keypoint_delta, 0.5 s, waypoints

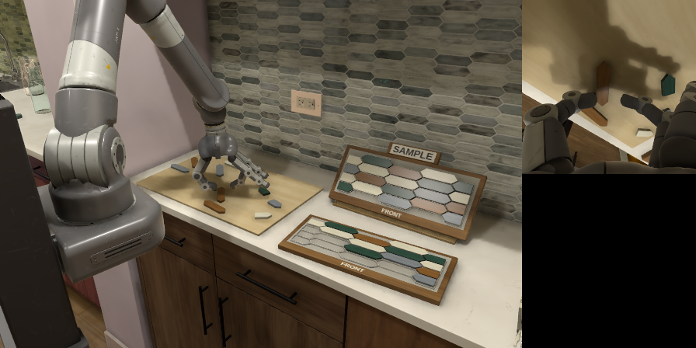R -130 581 1137, 6 100 0, 100 -6 7, 37, tips 0 -31 158, 30 125 157, 0 29 160, -30 123 158. Base. Camera 620, -1 43 90, 100 3 0

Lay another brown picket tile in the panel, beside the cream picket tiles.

R491508507495501502504501502t500500500i500500501m500500500r500501499 B500500500
